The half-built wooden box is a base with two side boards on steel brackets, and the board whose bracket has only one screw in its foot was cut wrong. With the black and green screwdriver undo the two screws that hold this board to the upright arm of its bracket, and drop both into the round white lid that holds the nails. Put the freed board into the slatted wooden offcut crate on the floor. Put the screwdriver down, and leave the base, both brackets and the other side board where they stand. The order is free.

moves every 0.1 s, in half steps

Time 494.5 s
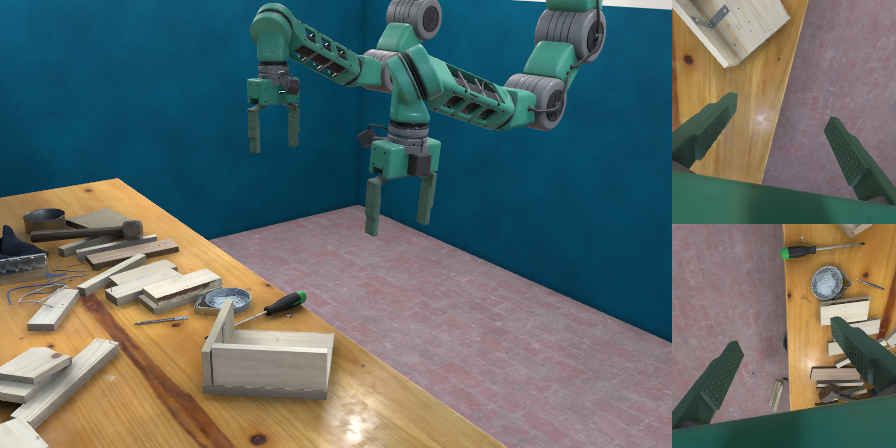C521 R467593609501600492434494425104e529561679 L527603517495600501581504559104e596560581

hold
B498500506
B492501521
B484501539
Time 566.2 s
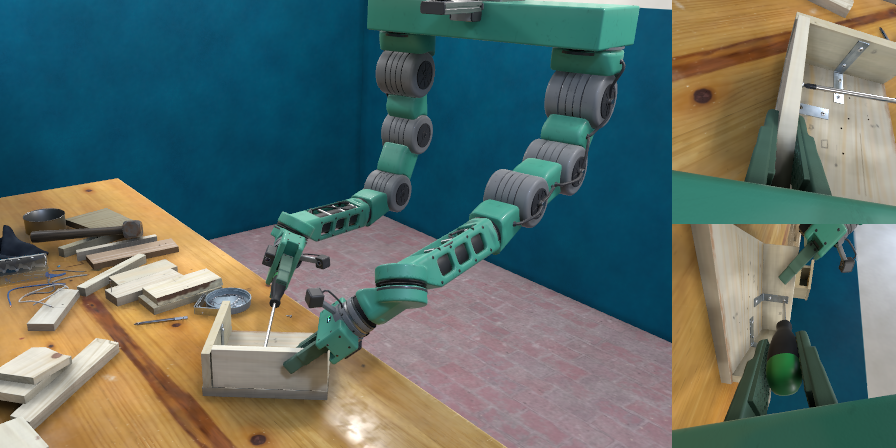C521 R473649544495512401544411487027e535640682 L479659495423564502504501600014e589604565

R499502493508490620500
R499500493510490620500
R499498493510488620500
R497500492510488620500
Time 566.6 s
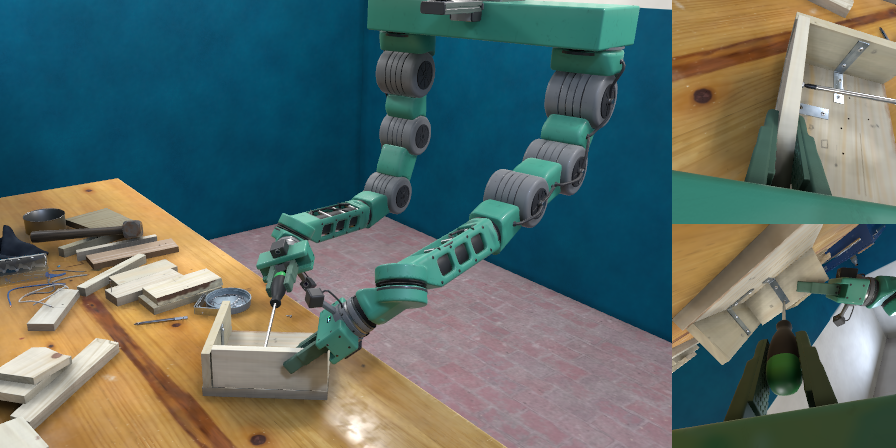C521 R473649544495511401596474492027e536641682 L479659495423564502504501600014e589604565

R499500493508488620500
R499500493507488621500
R499500493507488621500
R499498493509488622500
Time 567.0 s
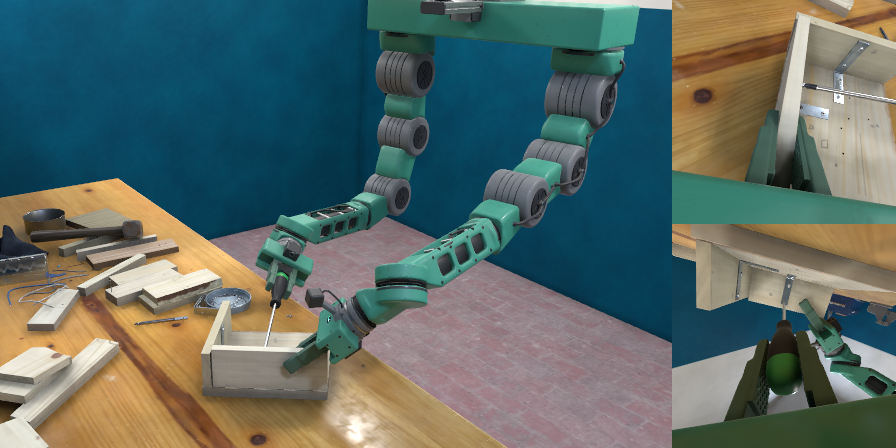C521 R473649544496510401583556502027e535642681 L479659495423564502504501600014e589604565

R500498491508488620500
R499500493508488620500
R499498493508488620500
R499498493508488620500
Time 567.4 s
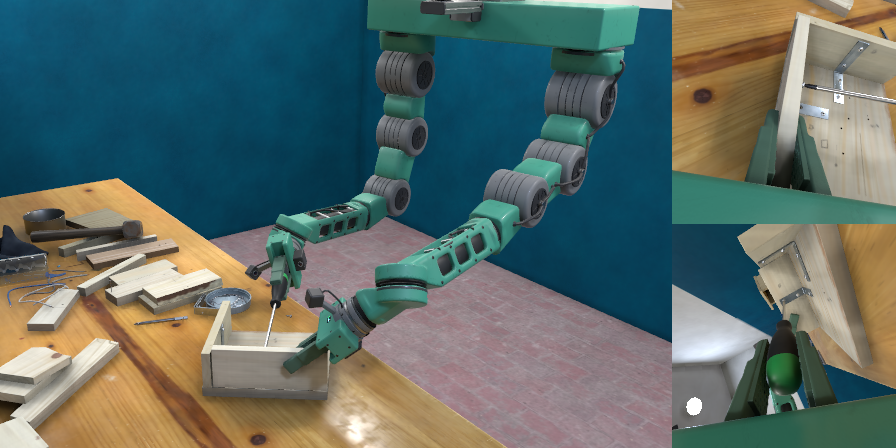C521 R473649545497511401513599511027e535642681 L479659495423564502504501600014e589604565

R500500491506490595500
R500500491504496550500
hold
hold
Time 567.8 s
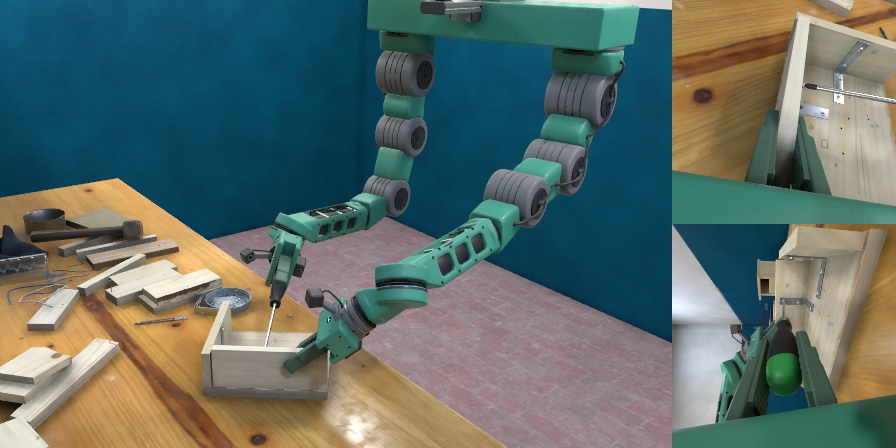C521 R473649545497512401471595512027e535643681 L479659495423564502504501600014e589604565

hold
R502500496 L503512512503506499500
R502500501498502495500 L503512508503504499500
R502500501495506456500
R501500503494512412500
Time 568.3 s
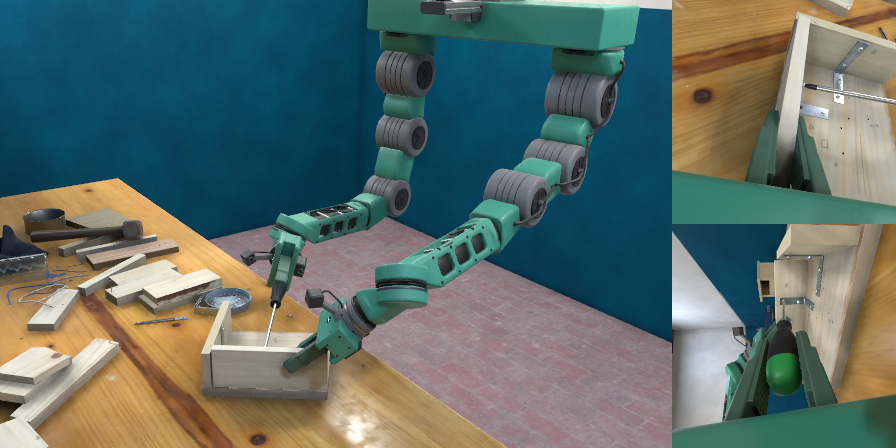C521 R473649545496511401484598512027e535643681 L479659495423564503504501600014e589604564

R501498503493514389500
R499500502491514384500
R499500502491516384500
R499500502491516384500
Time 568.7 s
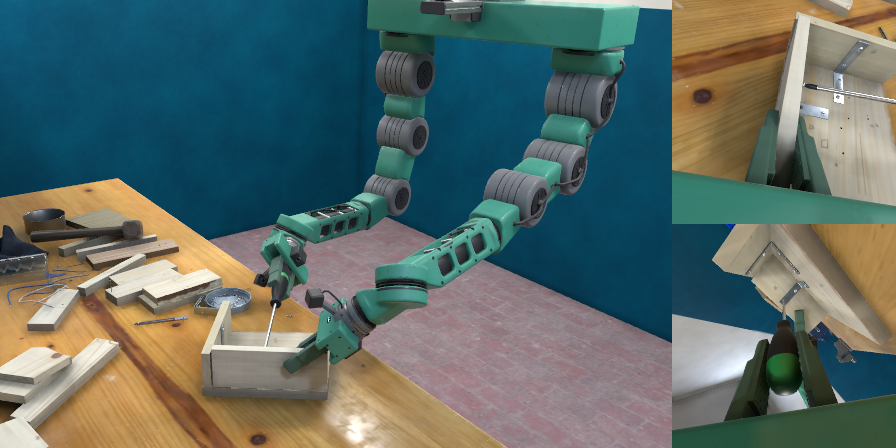C521 R473649545496511401561579506027e535642682 L479659495423564503504501600014e589604564

R500500500491516384500
R499500502489516383500
R499498502491516384500
R499498502491516382500
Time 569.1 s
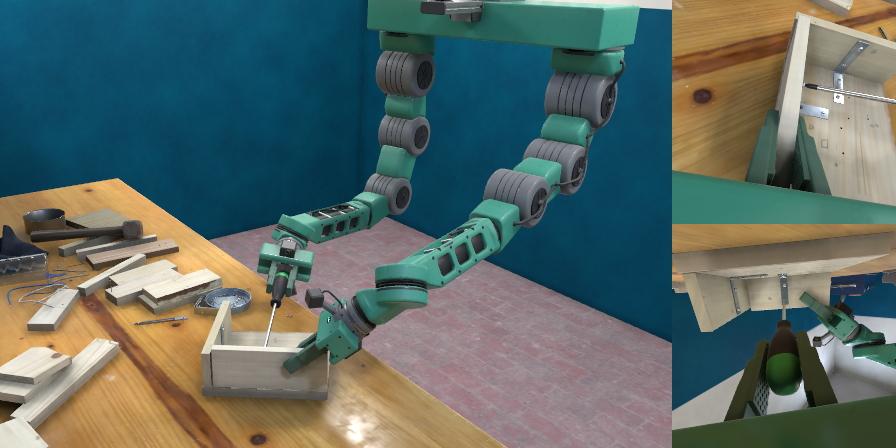C521 R473649545495511401600507495027e536642682 L479659495423564503504501600014e589604564

R499498502491516382500
R499500502490516381500
R499500502491516384500
R500500500491516384500
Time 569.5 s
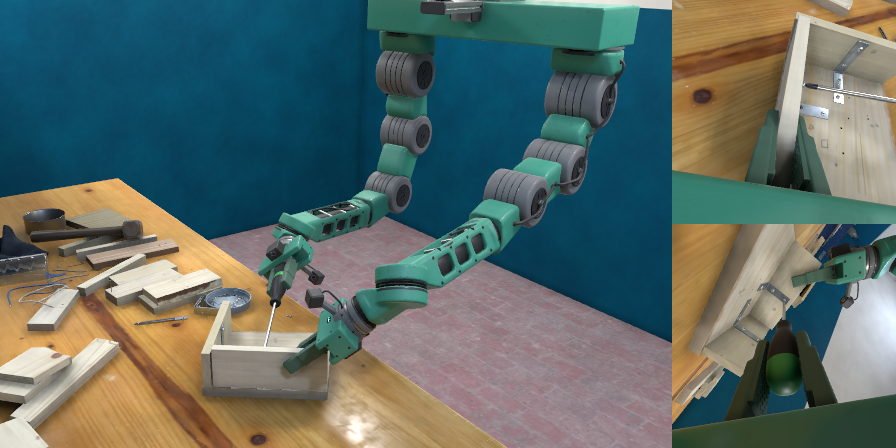C521 R473649545494512401570430487027e536640682 L479659495423564503504501600014e589604564

R500500500491516384500
R499500502491516382500
R499500502491516384500
R499502502491516384500
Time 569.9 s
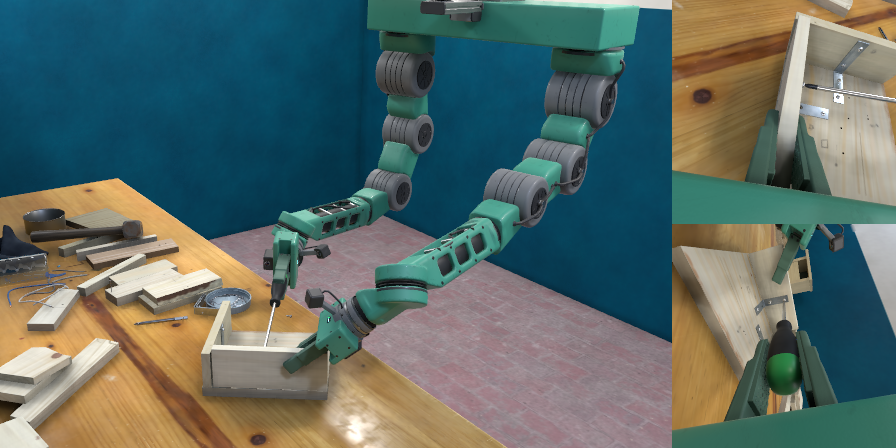C521 R473649545494513401492401487027e536639682 L479659495423564503504500600014e589604564

R499502502491516384500
R499500502491514384500
R499500502491514382500
R500500500491516382500
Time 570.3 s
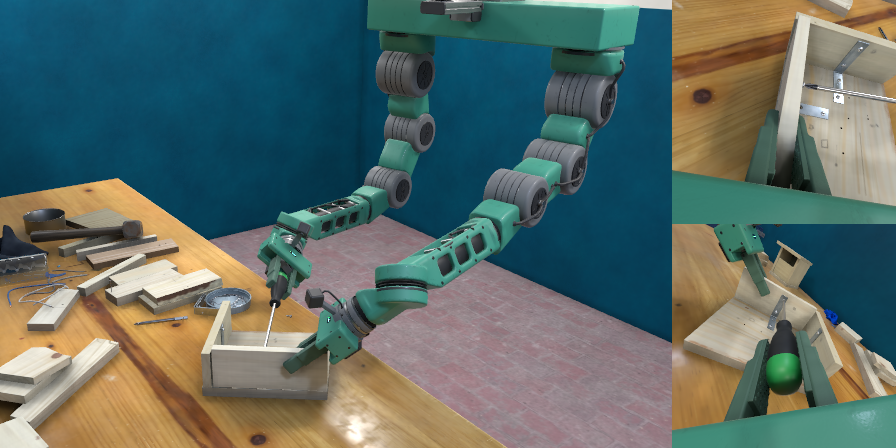C521 R473649545495513401420440496027e535637681 L479659495423564503504500600014e589604564

R500500500491516382500
R499502502491514382500
R499500502491514384500
R501500503492516385500
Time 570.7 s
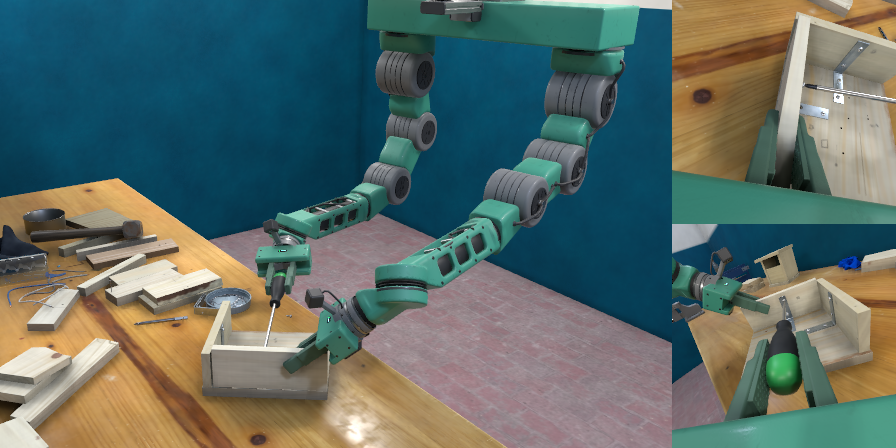C521 R473649545496513401402520506027e535634681 L479659495423564503504500600014e589604564

R501500503491516382500
R501502503490514390500
R500500500493508431500
R501498498499504473500 L504512511
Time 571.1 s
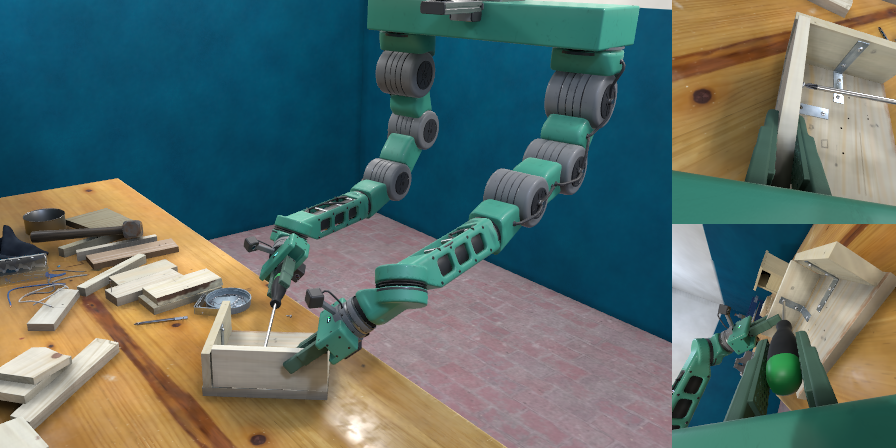C521 R473649545496512401441580512027e535631681 L479659495423564503504500600014e589604564

R500498496 L502512514501506498500
R499500493499500508500 L503512517
R499500493501496547500 L503512519503508499500
R499498493506490590500
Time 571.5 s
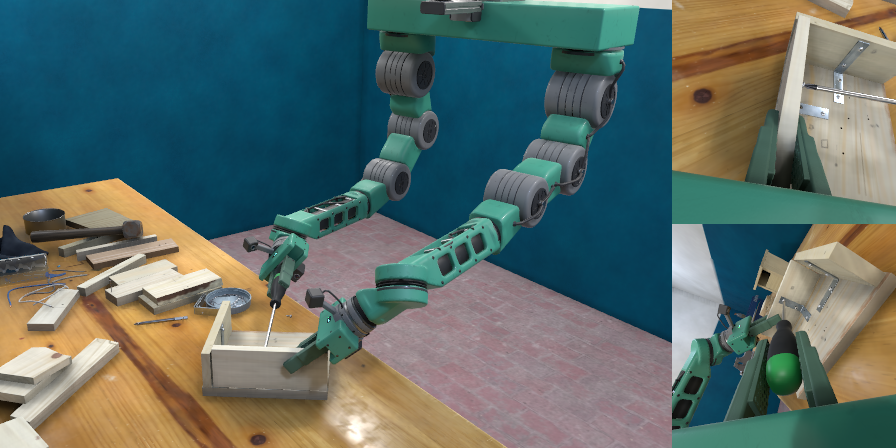C521 R473649545497512401433573511027e535632681 L479659495423564503504501600014e589604564

R499498493508488613500
R501500494508488620500
R501500492509488622500
R501500494509486622500
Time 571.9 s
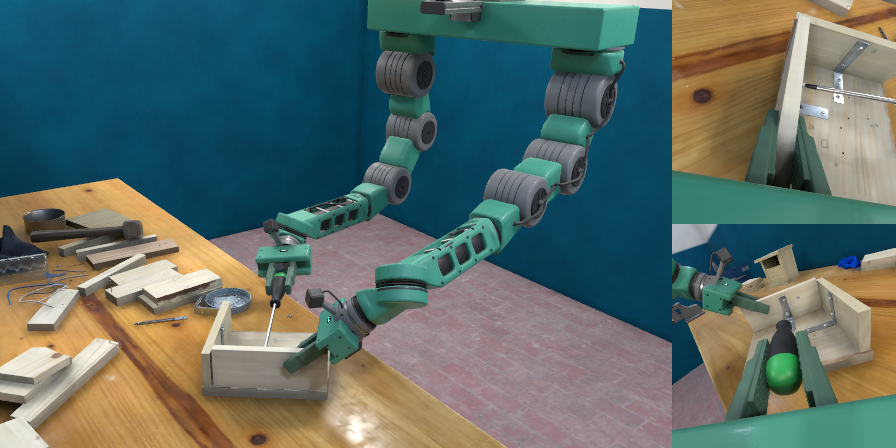C521 R473649545496513401400499504027e535635681 L479659495423564503504500600014e589604564

R499500493510486619500
R499502493509488618500
R501502494510488620500
R499500493510488620500
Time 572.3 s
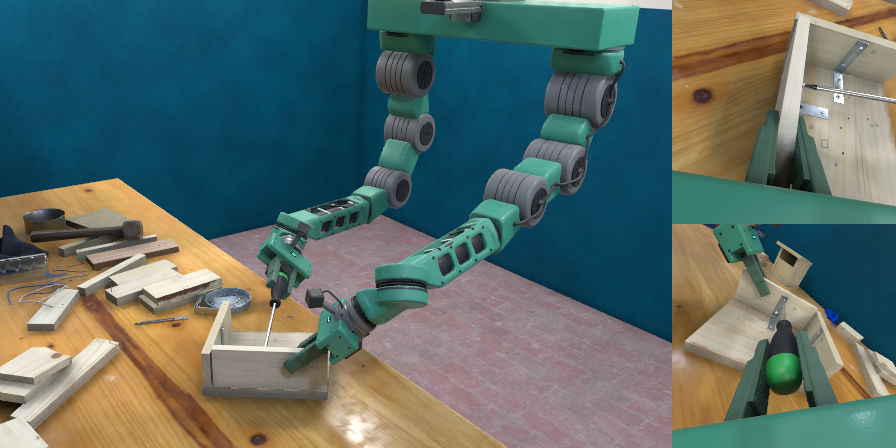C521 R473649545495513401434425494027e535637682 L479659495423564503504500600014e589604564

R499500493510488620500
R499502493509488622500
R499500493510488620500
R499500493510488620500
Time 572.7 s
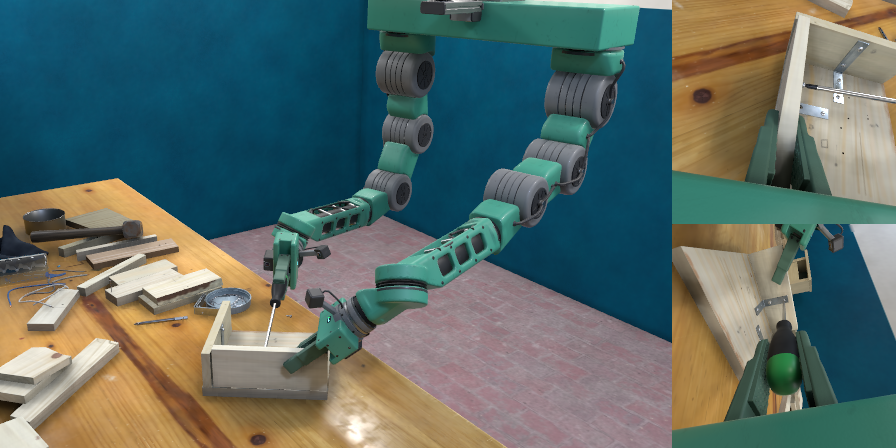C521 R473649545494512401513402487027e536639682 L479659495423564503504500600014e589604564

R499500493510488620500
R499502493508488620500
R499500493508488620500
R499500493508488620500
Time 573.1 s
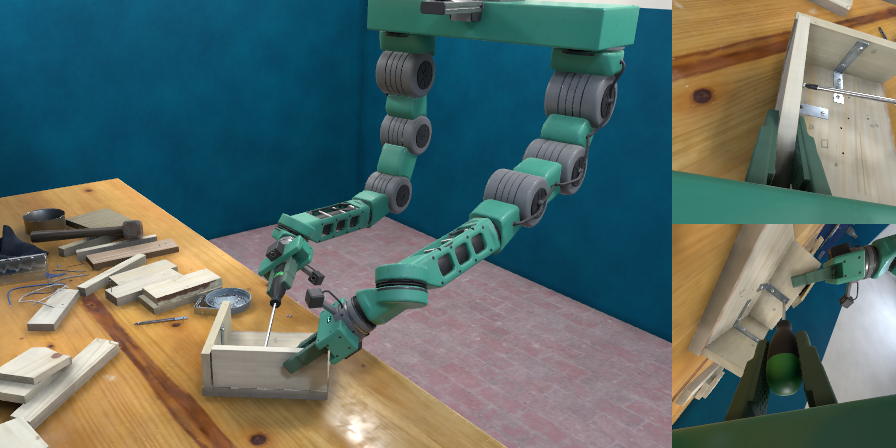C521 R473649545494511401583445489027e536641682 L479659495423564503504500600014e589604564

R499498493510488620500
R499500493510488620500
R499500493509488622500
R499500493507488621500
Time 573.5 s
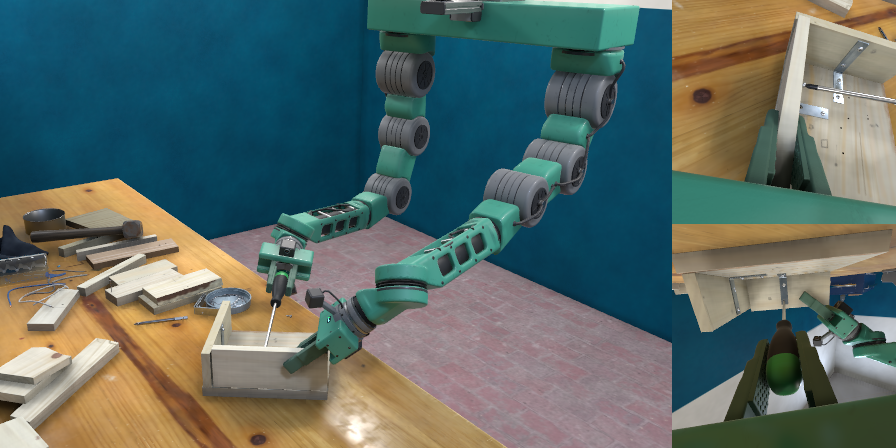C521 R473649545495511401596527498027e536642682 L479659495423564503504500600014e589604564

R499500493508488620500
R499498493508488620500
R499500493508488620500
R499500493509488622500
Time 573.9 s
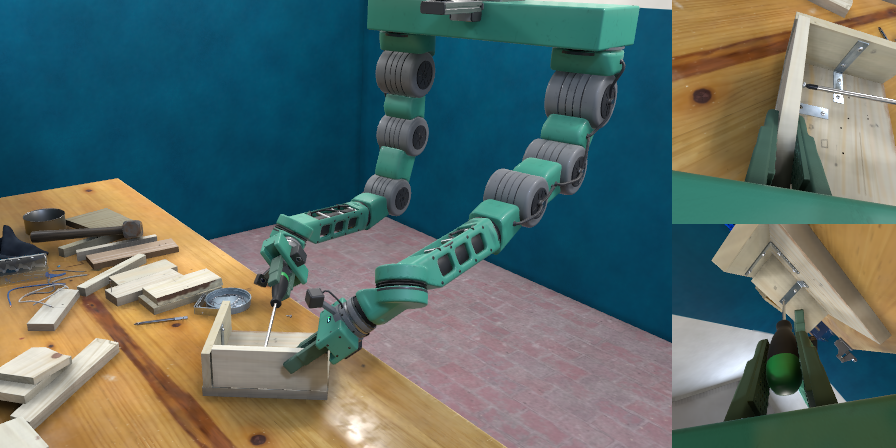C521 R473649545496511401544590508027e535642682 L479659495423564503504500600014e589604564

R499498493508488620500
R499500493507488613500
R499500493504492574500
R500498491501498531500
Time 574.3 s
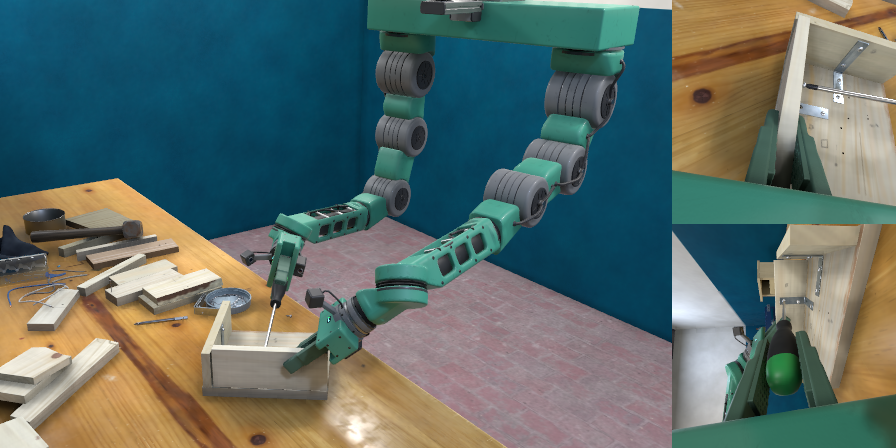C521 R473649545497512401474596512027e535643681 L479659495423564503504500600014e589604564

hold
hold
R502500496 L503512512501506498500
R502498501500502496500 L503512508501502498500
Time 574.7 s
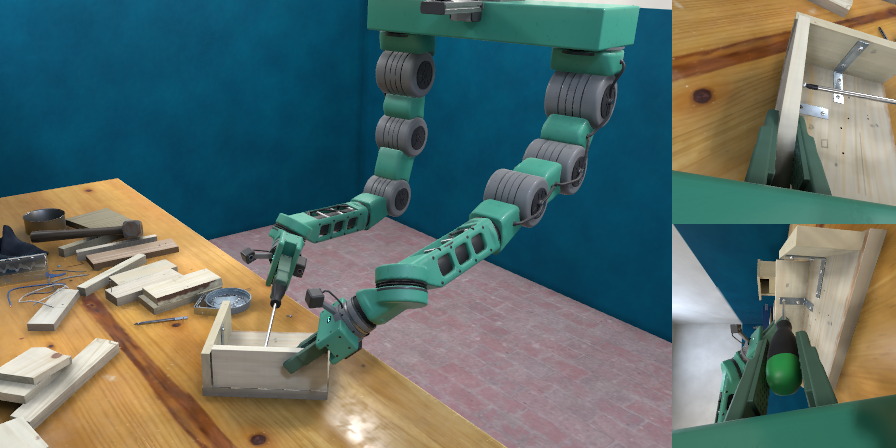C521 R473649545497512401471595512027e535643681 L479659495423564503504501600014e589604564

R501498503496508455500
R501500503494512412500
R501500503490514390500
R499500502491514384500
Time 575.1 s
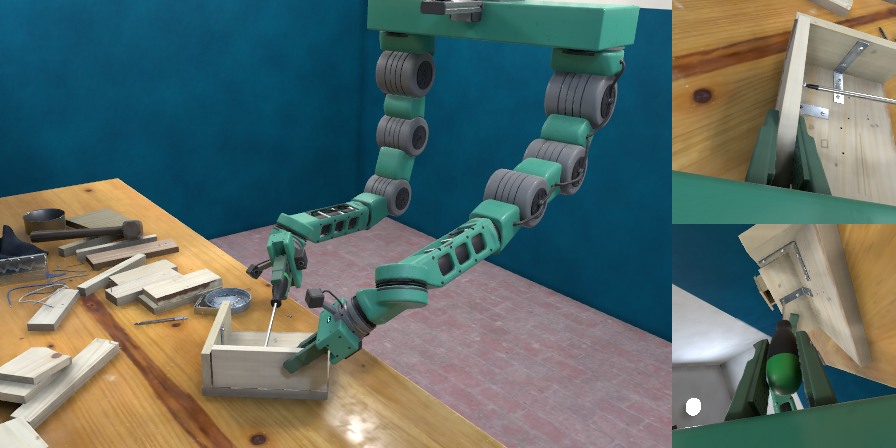C521 R473649545496511401533594509027e536643682 L479659495423564503504501600014e589604564

R499500502491516384500
R499498502491516384500
R499500502491516382500
R499500502491516384500
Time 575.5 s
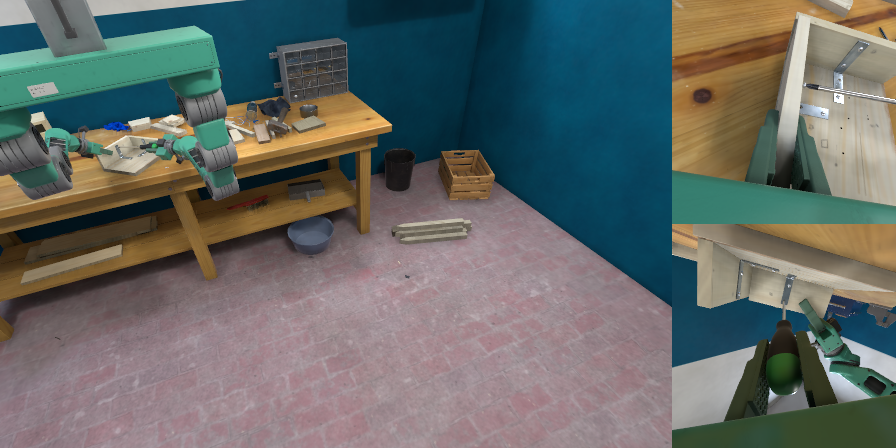C539 R270677621406511532474537411027e384670523 L220688629524564573595501469014e257632505

R502500500389516541500
R502500500391516541500
R502500500389516543500
R502500500391516541500
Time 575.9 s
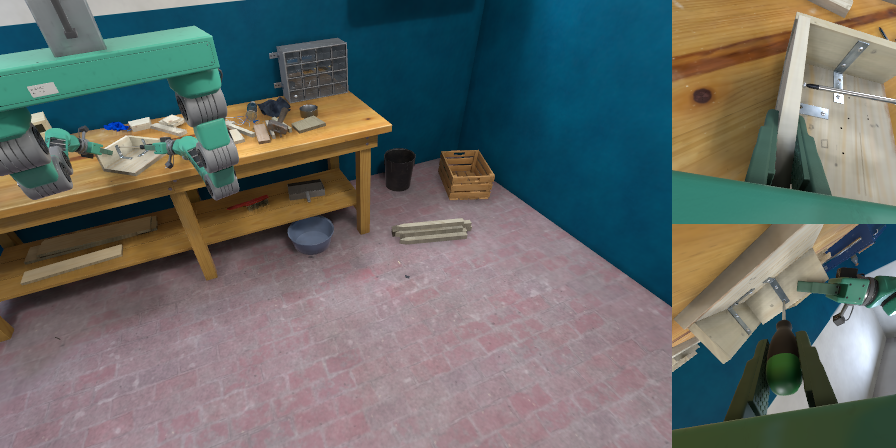C539 R270677621406511533466455418027e384670523 L220688629524564573595501469014e257632505

R500500500391516539500
R502500500389516541500
R502500500391516541500
R502502500391516541500
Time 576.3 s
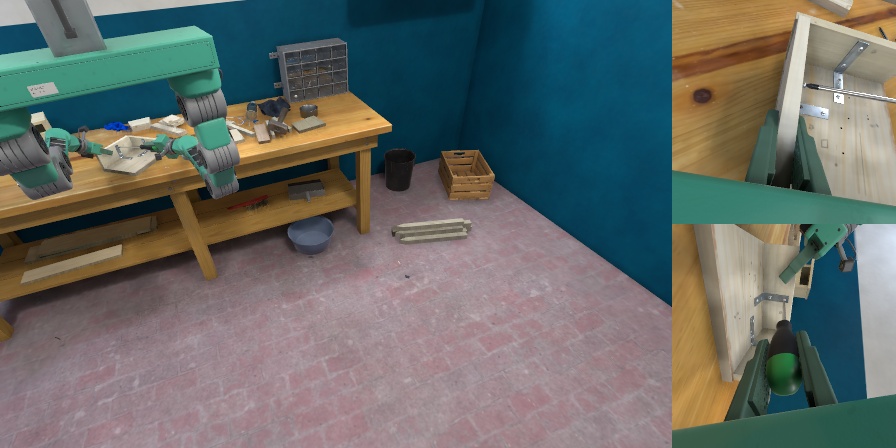C539 R270677621407513533480404480027e384668523 L220688629524564573595501469014e257632505

R500500500391516541500
R502500500389516541500
R502500500389516541500
R502502500389516541500
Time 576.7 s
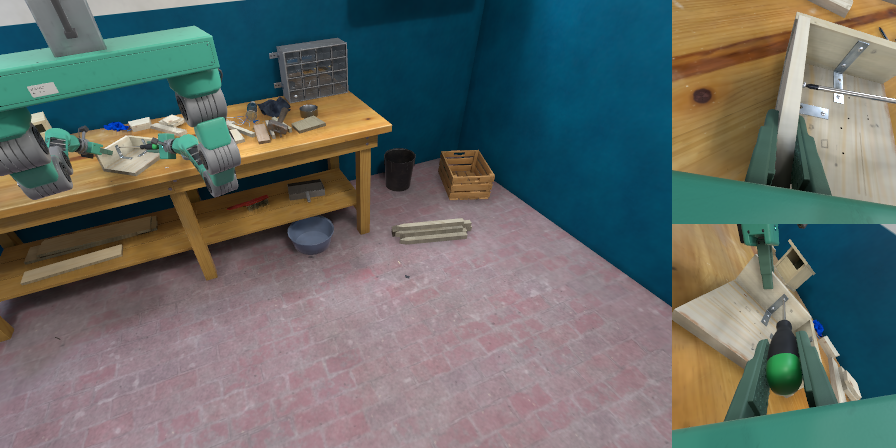C539 R270677621406514533508418557027e384666523 L220688629524564573595501469014e257632505

R502502500391514541500
R502502500391514541500
R502500498391514541500
R500500498389516539500
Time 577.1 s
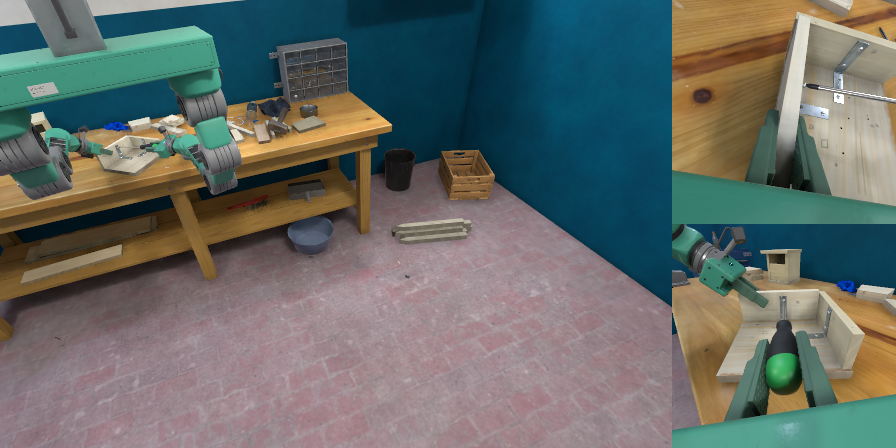C539 R270677621406513531530489595027e384664524 L220688629524564573595501469014e257632505

R500500498389514541500
R502500498391514541500
R502500498391514541500
R502500498398514538500
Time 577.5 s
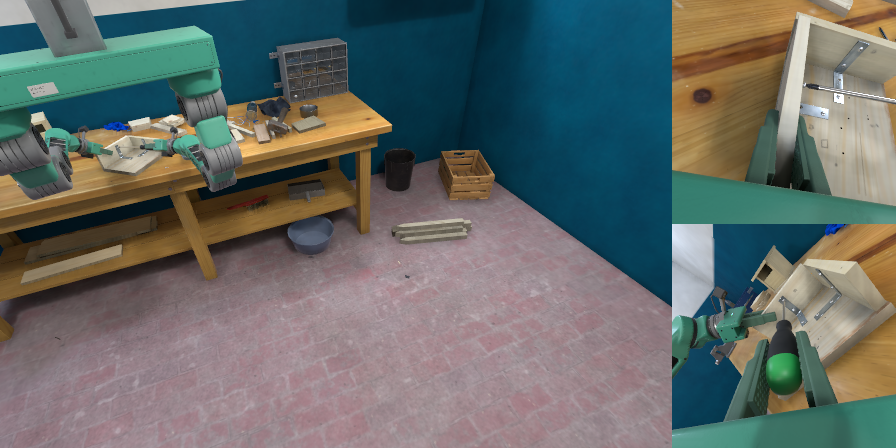C539 R270677621406512531531566568027e384661524 L220688629524564573595501469014e257632505

R500500500434508525500
L509512495498504498500
R496500501 L513512494498506498500
R494500501508500497500 L515512494498508500500
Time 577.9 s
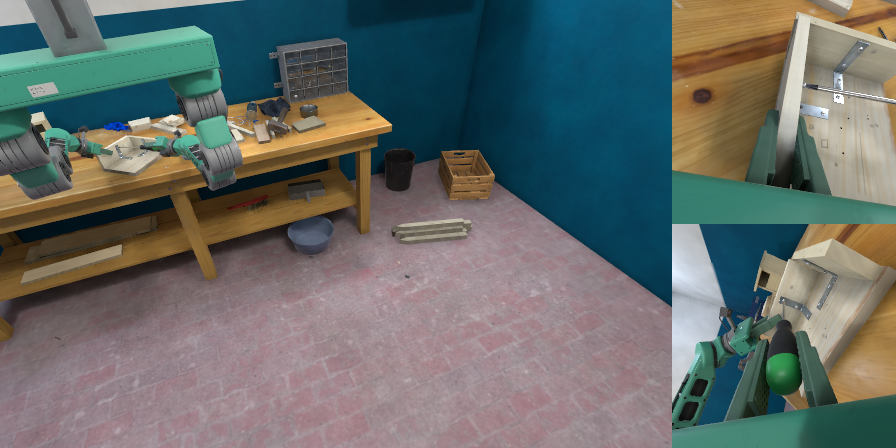C539 R270678621406512530527580553027e384660525 L220688629524564573595500468014e256632505

R494500501545496484500
R493498503585490470500 L517512494
R493498503607486461500
R494498501613486458500
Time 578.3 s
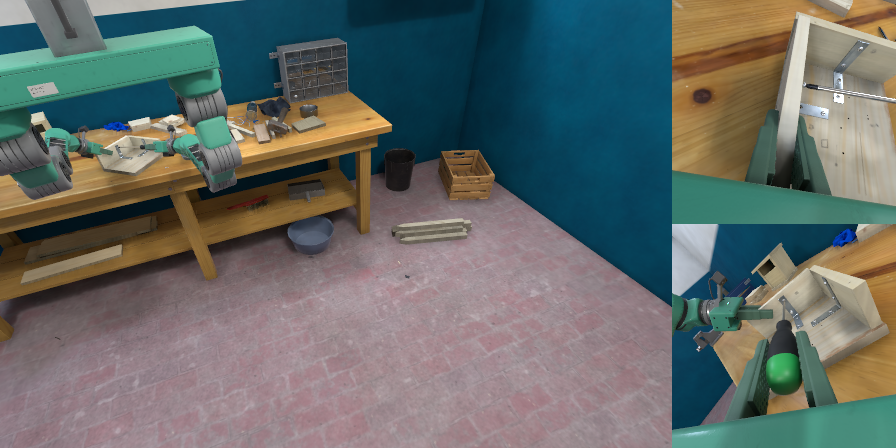C539 R270677622406513531533531589027e384662525 L220688629524564573595501468014e256632505

R492500501613486460500
R494502501613486460500
R494500501613486460500
R494500501613486458500
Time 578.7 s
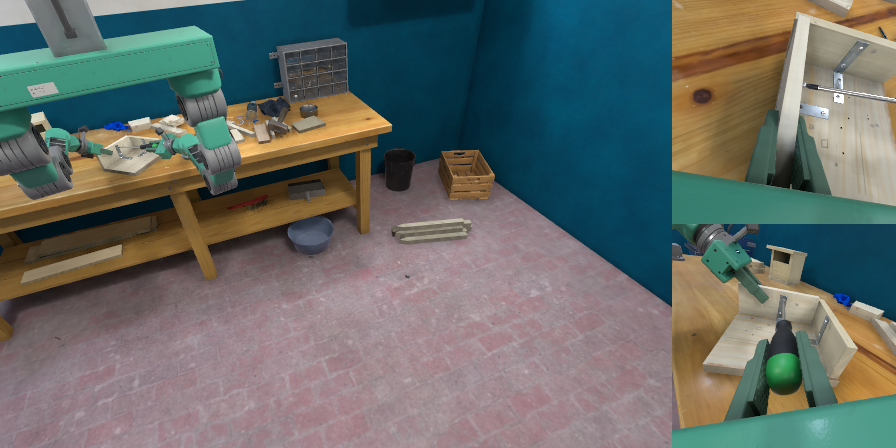C539 R270677621406513532521449584027e384665524 L220688629524564573595501468014e256632505

R494502501613486460500
R494500501611488459500
R494500501613488458500
R493500503613486458500
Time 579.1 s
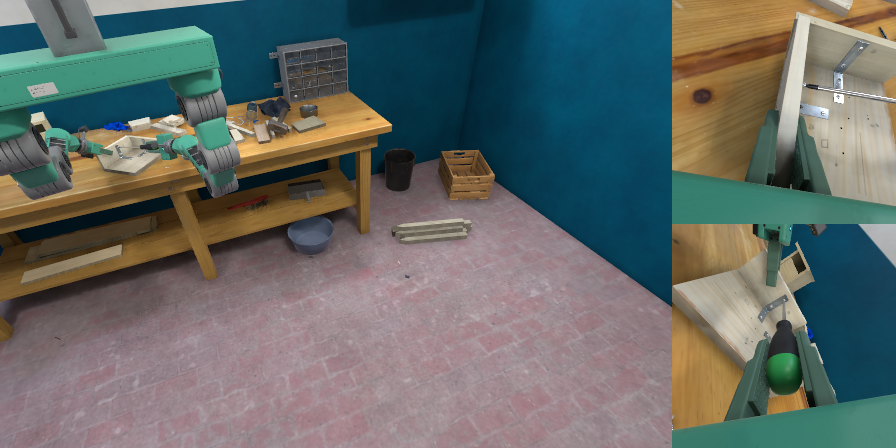C539 R270677621406513533494402521027e384667523 L220688629524564573595501468014e256632505

R493502503611486459500
R493500503613488458500
R494500501615488458500
R493500503613488458500
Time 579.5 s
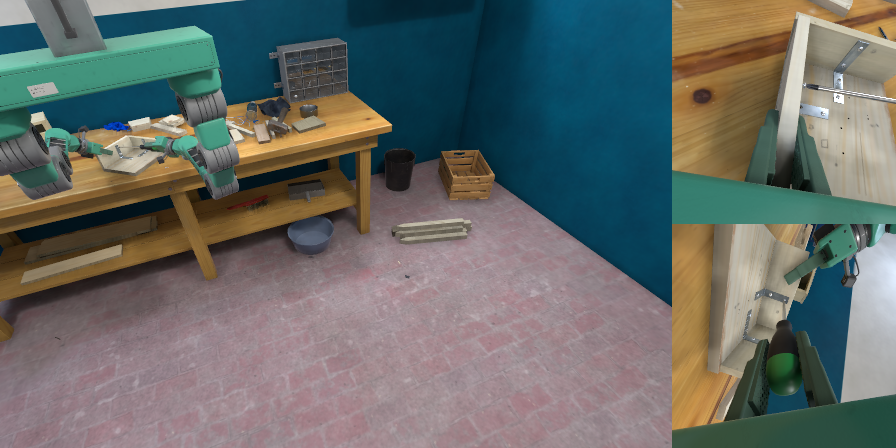C539 R270677621406512533471422444027e384669523 L220688629524564573595501468014e256632505

R493500503611488459500
R493500503613488458500
R493500503615488458500
R493500503613488458500
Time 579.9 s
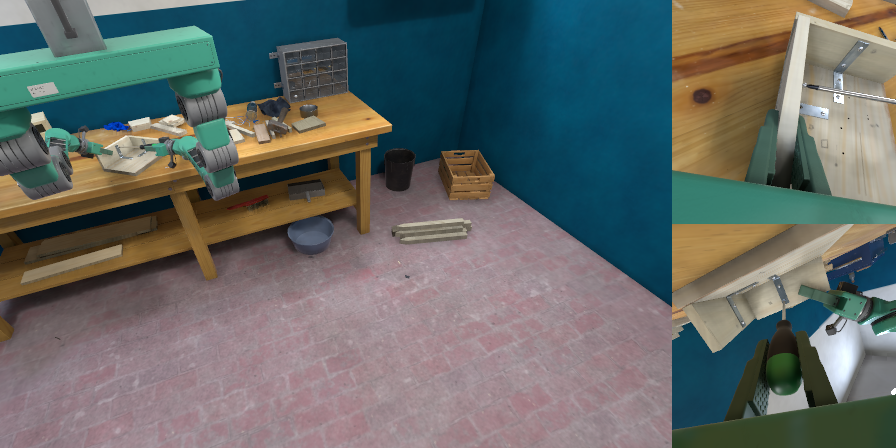C539 R270677621406511533467496406027e384670523 L221688629524564573595501468014e256632505

R493500503613488460500
R493500503613488460500
R493500503613488460500
R493498503613488458500
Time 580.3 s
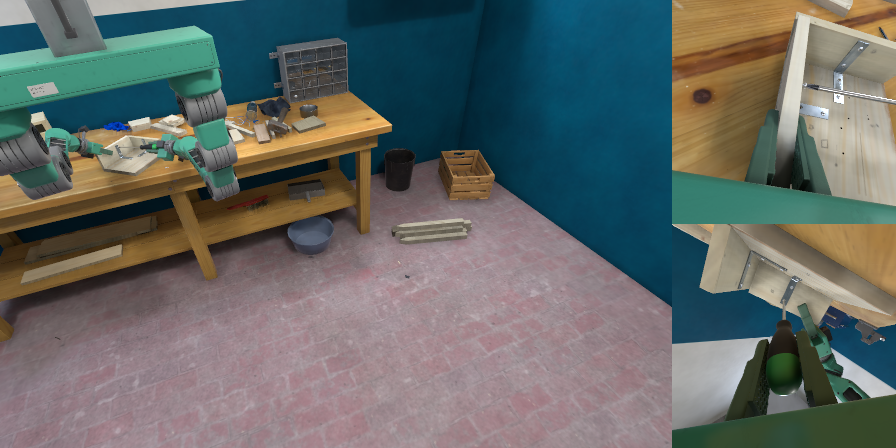C539 R270678621406511532485572432027e384671523 L221688630524564573595501468014e257632505

R493498503611486459500
R493500503611486459500
R493500503613486460500 L515512492498508498500
R493500503606488463500
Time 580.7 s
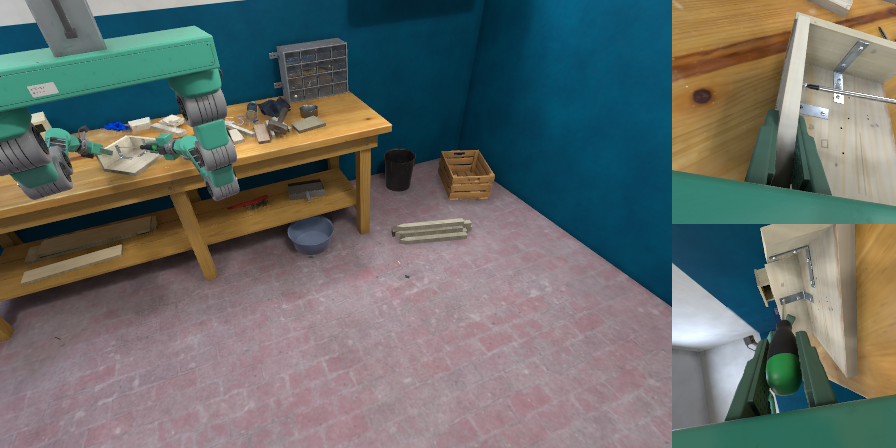C539 R270678621405511531513599504027e384671524 L221688630524564573595501468014e256632505

R494500501568492475500
R492498501528498490500
hold
hold
R498500500 L511512493498504498500
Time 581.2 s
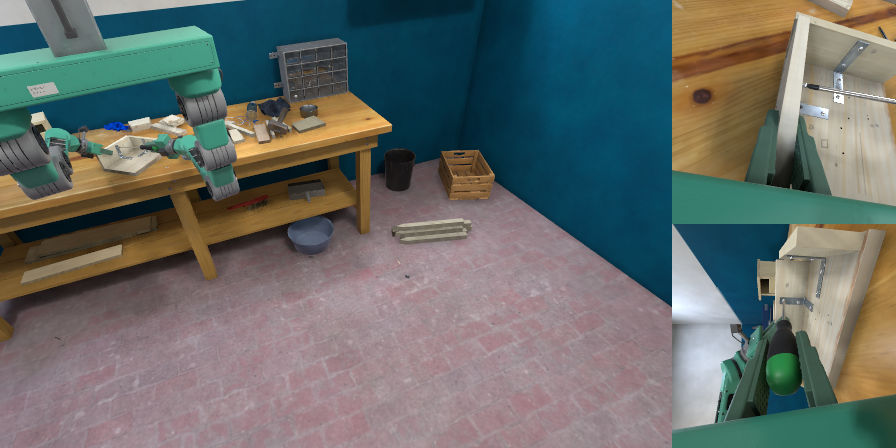C539 R270677621406512531520595525027e384671524 L221688629524564573595501468014e256632505

R500500498495502503500 L507512495
R502500498457506516500 L505512495498502498500
R502500498417512531500
R502500498395514540500
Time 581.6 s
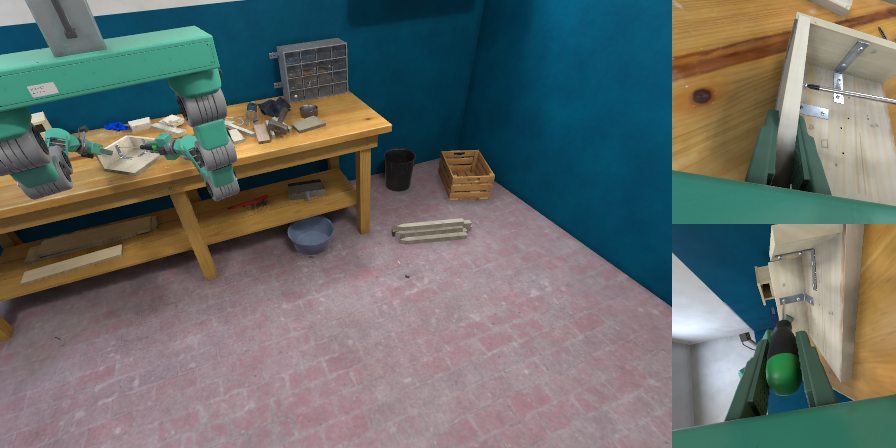C539 R270677621406512531510599494027e384671524 L220688630524564573595500468014e256632505

R500500498393514541500
R500500500391514541500
R502498500389514541500
R502498500391516541500
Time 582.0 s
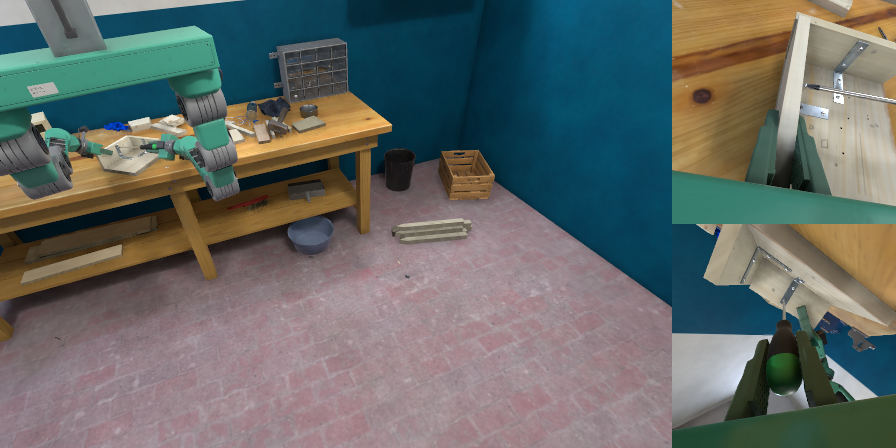C539 R270677621406511532483565426027e384671523 L220688630524564573595500468014e256632505

R502500498389516543500
R500500500389516543500
R500500500391514541500
R502500500391514541500
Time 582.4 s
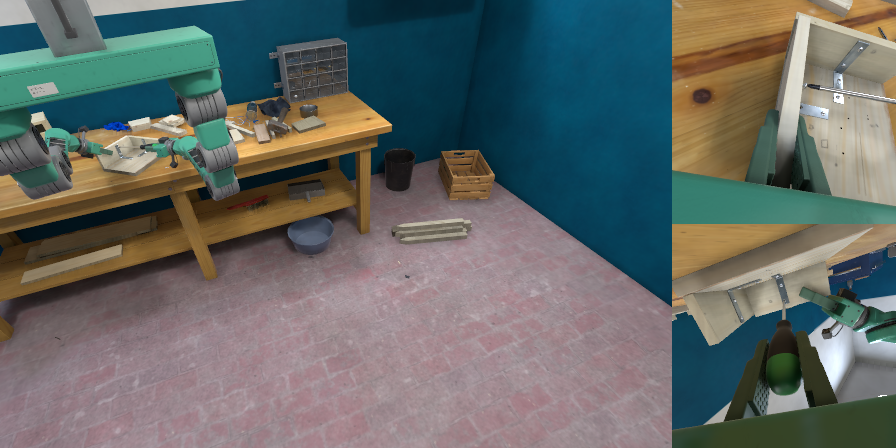C539 R270677621406511533466485407027e385670523 L220688630524564573595500468014e256632505

R502500500391516541500
R502498500389516541500
R500500500389516541500
R500500500391516541500
